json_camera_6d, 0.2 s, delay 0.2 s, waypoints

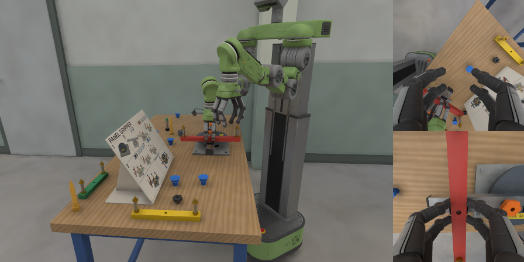R 69 29 1241, 2 94 33, 10 -34 94, 23, tips 19 -19 146, 18 20 146, -18 20 146, -18 -19 146. L 122 -40 945, 2 94 34, -84 20 -50, 48, tips 18 32 147, 18 -32 147, -18 -32 147, -18 32 147. Base. Camera 572, -2 -94 -33
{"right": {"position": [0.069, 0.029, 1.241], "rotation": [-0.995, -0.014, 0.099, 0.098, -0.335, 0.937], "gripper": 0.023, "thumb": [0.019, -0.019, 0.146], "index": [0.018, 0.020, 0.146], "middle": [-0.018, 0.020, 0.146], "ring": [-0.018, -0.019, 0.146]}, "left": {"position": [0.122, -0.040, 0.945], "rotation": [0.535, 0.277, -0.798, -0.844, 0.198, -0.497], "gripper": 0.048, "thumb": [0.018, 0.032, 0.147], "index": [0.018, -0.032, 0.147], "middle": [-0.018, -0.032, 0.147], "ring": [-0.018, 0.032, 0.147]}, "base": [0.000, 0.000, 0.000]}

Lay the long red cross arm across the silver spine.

{"right": {"position": [0.069, 0.033, 1.244], "rotation": [-0.994, -0.018, 0.106, 0.106, -0.331, 0.938], "gripper": 0.008, "thumb": [0.019, 0.007, 0.133], "index": [0.018, -0.018, 0.125], "middle": [-0.018, -0.017, 0.126], "ring": [-0.018, 0.017, 0.127]}, "left": {"position": [0.123, -0.041, 0.946], "rotation": [0.533, 0.273, -0.801, -0.846, 0.194, -0.497], "gripper": 0.048, "thumb": [0.018, 0.032, 0.147], "index": [0.018, -0.032, 0.147], "middle": [-0.018, -0.032, 0.147], "ring": [-0.018, 0.032, 0.146]}, "base": [0.000, 0.000, 0.000]}
